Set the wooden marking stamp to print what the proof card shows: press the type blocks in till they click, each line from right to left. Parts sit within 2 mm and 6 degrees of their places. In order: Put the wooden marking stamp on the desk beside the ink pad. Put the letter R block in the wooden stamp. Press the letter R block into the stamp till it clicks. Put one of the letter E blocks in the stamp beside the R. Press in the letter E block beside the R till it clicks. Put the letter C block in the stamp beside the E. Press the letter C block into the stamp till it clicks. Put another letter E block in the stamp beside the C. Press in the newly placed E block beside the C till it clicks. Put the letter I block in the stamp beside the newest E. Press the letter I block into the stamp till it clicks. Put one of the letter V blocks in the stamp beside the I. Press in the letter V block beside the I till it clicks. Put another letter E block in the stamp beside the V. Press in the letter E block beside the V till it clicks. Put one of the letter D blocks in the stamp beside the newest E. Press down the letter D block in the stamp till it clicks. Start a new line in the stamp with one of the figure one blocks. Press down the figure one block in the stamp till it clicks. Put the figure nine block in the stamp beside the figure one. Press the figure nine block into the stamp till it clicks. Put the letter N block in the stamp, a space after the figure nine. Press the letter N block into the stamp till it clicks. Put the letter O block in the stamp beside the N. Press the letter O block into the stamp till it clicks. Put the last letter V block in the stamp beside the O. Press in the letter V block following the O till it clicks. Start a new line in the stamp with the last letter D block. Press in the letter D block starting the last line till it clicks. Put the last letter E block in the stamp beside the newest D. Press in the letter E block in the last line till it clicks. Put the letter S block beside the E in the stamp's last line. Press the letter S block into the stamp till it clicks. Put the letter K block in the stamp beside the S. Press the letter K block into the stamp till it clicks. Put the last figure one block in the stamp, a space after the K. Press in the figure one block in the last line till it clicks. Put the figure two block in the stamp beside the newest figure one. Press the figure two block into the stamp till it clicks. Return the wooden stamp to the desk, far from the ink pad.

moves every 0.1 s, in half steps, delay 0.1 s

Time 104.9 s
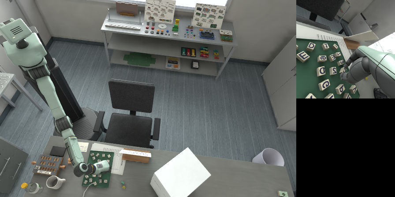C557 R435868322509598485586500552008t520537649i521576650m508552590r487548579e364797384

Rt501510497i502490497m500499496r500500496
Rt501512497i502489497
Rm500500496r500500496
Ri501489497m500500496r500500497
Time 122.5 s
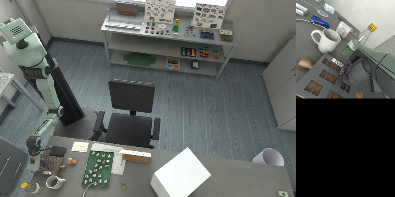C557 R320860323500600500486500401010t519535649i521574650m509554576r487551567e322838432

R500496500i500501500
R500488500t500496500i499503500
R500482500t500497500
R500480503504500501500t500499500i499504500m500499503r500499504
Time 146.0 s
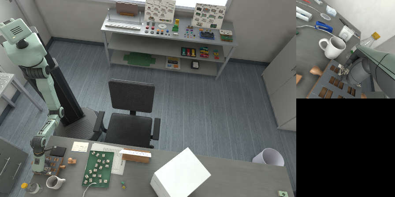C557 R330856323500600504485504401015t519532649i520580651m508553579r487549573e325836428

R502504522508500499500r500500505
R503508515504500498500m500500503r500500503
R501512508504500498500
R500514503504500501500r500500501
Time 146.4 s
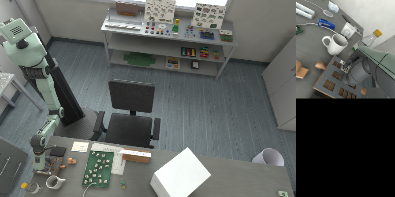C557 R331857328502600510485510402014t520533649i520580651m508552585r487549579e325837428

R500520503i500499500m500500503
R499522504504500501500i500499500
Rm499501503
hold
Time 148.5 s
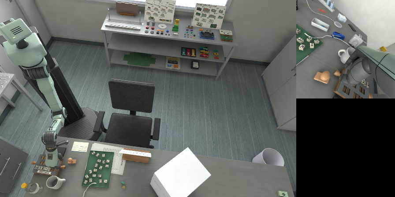C557 R361847331499600507494507400014t520533649i521580650m507553590r487549580e336835425

R621502515497490497500
R622504514496488499500
R622508514496488499500
R621510512497490497500
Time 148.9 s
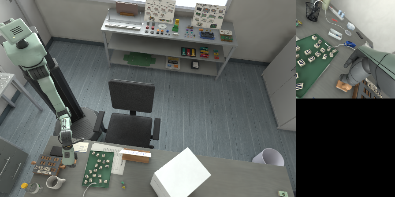C557 R385847334499600505501505400014t520533649i521580650m507553590r487549580e343833424

R621512512497490497500
R618516513497490497500
R612520513497490497500
R594522511497492497500
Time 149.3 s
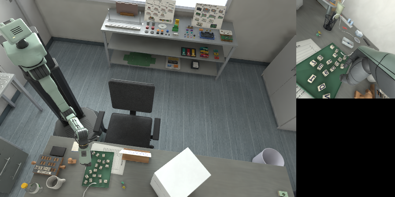C557 R414851337499600502509502400014t520533649i521580650m507553590r487549580e356829423

R573522508497492497500
R546522504
R523518500
R507512501
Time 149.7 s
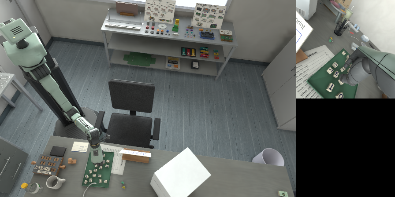C557 R428855338499600500514501401014t520533649i521580650m507553590r487549580e361827422

hold
hold
hold
hold
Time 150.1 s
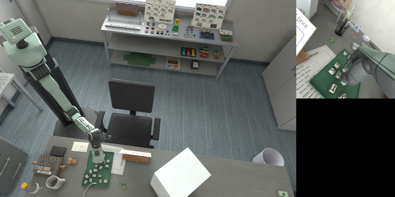C557 R429857338500600500514500401014t520533649i521580650m507553590r487549580e361827423

R500510500
R499522502500498500500
R499538502
R498546499
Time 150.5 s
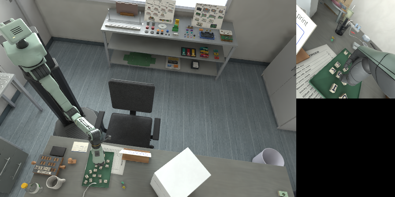C557 R429860339500600500515500401014t520533649i521580650m507553590r487549580e360828424

R498538499
R500524500
R500512500
hold
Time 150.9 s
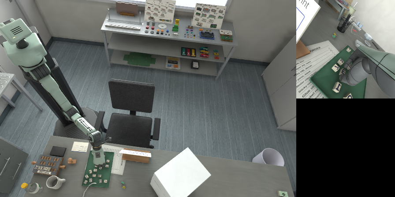C557 R429867338500600500515501401014t520533649i521580650m507553590r487549580e359829425

hold
hold
Rt500505500i500495500
Rt500506500i500494500
Rt500506500i500493500
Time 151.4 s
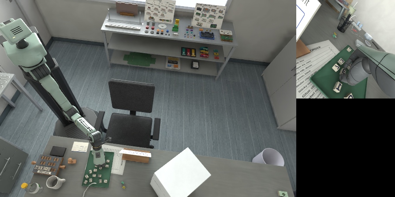C557 R429867338500600500515500401009t520536649i521576651m507553590r487549580e359829425

Rt500503500
Rt500505498i501494498m500500499r500500499
Rt501510497i502490497m500499496r500500496
Rt501514495i502487495
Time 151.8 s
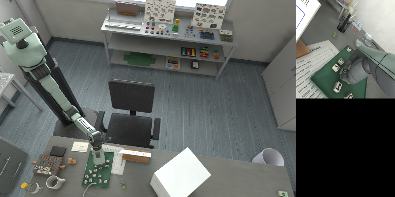C557 R429867338500600500515500401007t519537649i521574650m508553589r487549578e359829425

Rt501514496m500500496r500500496
Rt501514496i502487496m501500496r500500497
Rr500500497
R500494500m500500496r500500497
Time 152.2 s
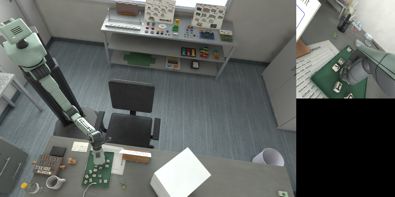C557 R429867338500600500515500401006t519538648i521574650m508553583r487549573e359829425

R500484500m500500496r500501497
R496472499498504499500
R487462497500512500500t502514496m500500496r500501497
R478462492500524500500
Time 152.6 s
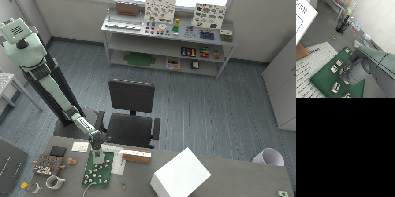C557 R428862338500600500510500401006t519538648i521574650m508553579r487550570e359828424

R467472487500538500500
R454486484500550503500m500501498r499501498
R443492478500562503500
R439498477500566500500
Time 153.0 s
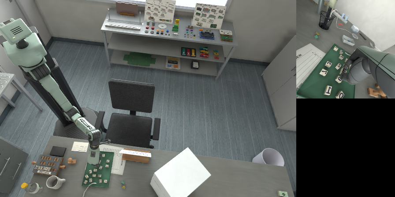C557 R418858334500600500474500403006t519538648i521574650m508554576r486551567e362826421

R441502478500564500500
R447508480500558503500
R455516482500550503500
R467526487499536502500
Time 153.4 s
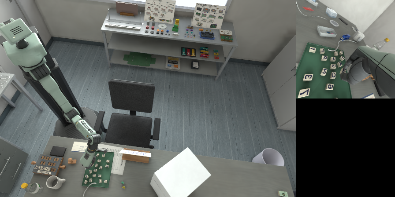C557 R407860330500600500436500423007t519538648i521574650m508554576r486551567e364823416

R478536492500522500500
R488536496502512501500
R496528499
R500516500
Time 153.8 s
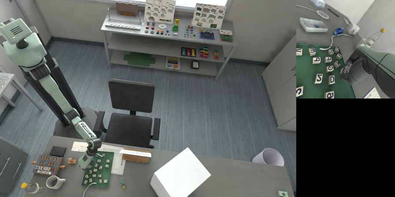C557 R404867329500600500428500431007t519538648i521574650m508554576r486551567e364822415

R502508501500500500500
Rt503514496r500501500
R500498500
hold
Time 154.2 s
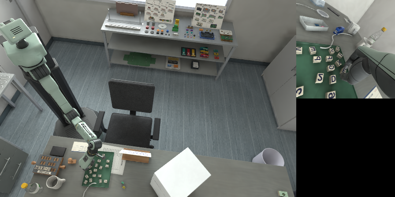C557 R404868329500600500428500431007t520538648i521574650m508554576r486552567e364822415

Rt501507498i501493498
R500502500t499500500i500499500r500499500
Rt500499500i500501500
R500500500
R500498500t500499500i500501500
Ri500501500
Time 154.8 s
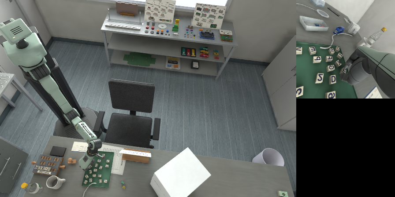C557 R404868329500600500428500431009t520536649i521576650m508554576r486551567e364822415

R500496500t500497500i500503500
hold
R500490500i499502500m500499503r500499503
R500478497500498500500m500499508r500499506
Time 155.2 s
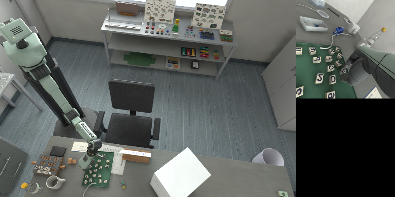C557 R404867329500600500428500431013t519533649i521579650m508554576r486551567e364822415

R495466478500484500500m500499510r501498509
R486462448500464500500m500500508r501498508
R479466424500448500500m500500506r500499506
R476474414500436500500m500500503r500500503
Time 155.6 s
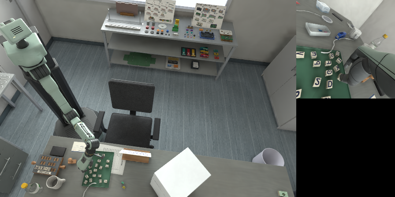C557 R402860321500600500442500419013t519533649i520579650m508552586r487548577e361822411

R477482417498430499500m499500502r500500502
R480486425498430499500
R484490436498432499500m500500501
R487492446498432499500
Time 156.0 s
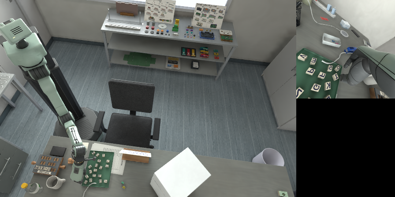C557 R398856304499600501489501401013t519533649i520579650m508552589r487548580e353821405

R488494454497434497500
R489496463497436497500
R491496473500436497500
R495496481501436498500
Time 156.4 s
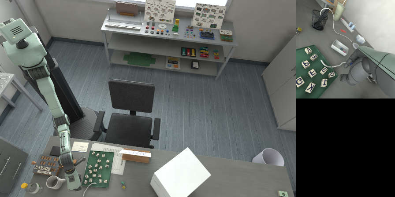C557 R395855295499600500538500407013t519533649i520579650m508552589r487548580e347818397

R497498488498436499500
R500498497500434497500
R501498506501432498500
R504498514501430498500
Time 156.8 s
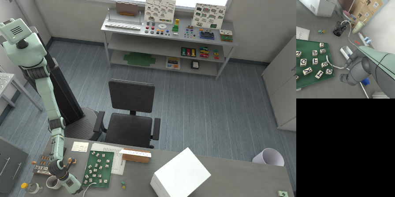C557 R395854293500600499577500437013t519533649i520579650m508552589r487548580e343811388

R507500523501428498500
R509500533501428498500
R511500544502428501500
R515500555502428501500
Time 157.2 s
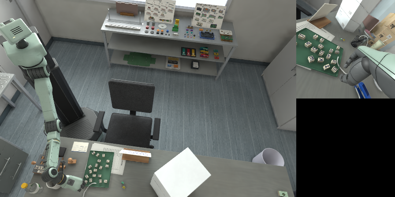C557 R396854299500600499599500486013t519533649i520579650m508552589r487548580e344803381

R519502566503426500500
R521504576503428500500
R522504582503430500500
R522506582503436503500
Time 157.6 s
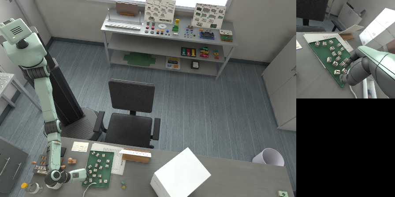C557 R400855313501600498592500539013t519533649i520579650m508552589r487548580e349799379

R520506575503446503500
R515506558502462501500
R510508539502476501500
R504506521504488501500
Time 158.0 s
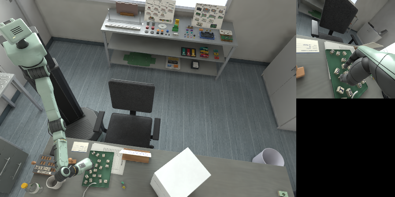C557 R404856327500600498573501569013t519533649i520579650m508552589r487548580e353801383

R501504508
hold
R502500501500500500500
hold
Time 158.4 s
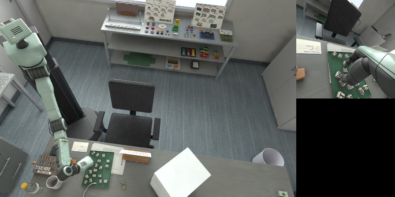C557 R404857329500600500570500571013t519533649i520579650m508552589r487548580e354801383

hold
hold
R498510499
R497524500
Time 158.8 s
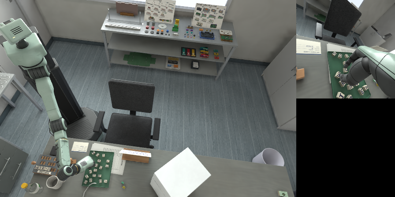C557 R404857329500600500570500571013t519533649i520579650m508552589r487548580e354801383

R499538502
R499546502
R500538500499500502500
R500524500
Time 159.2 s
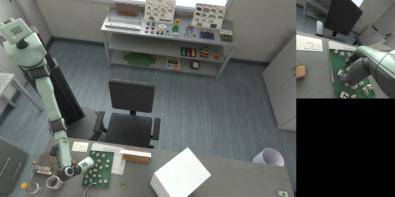C557 R404865329500600500570500571013t519533649i520579650m508552589r487548580e354801383

R500510500
hold
hold
Rt500502500i500497500
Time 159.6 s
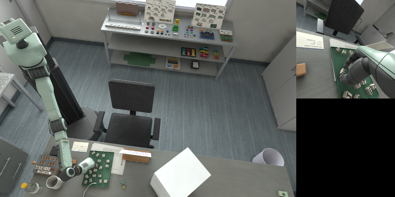C557 R404867329499600500570501571013t519533649i520579650m508552589r487548580e354801383

Rt500505500i501494500
R501500498i501494500
Rt500505500i501493500
Rt500502499i500496499
Rt501507498i501492497m500500498r500501498
